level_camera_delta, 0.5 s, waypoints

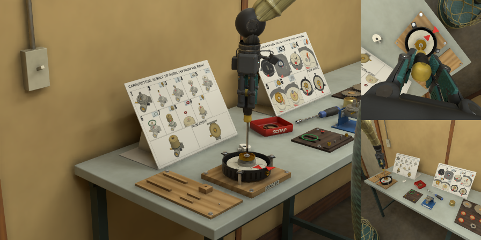R 196 550 1714, -1 100 0, -27 0 -96, 31. Camera 809, 0 34 94, 100 1 0

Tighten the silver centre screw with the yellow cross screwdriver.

R503500497500367500469
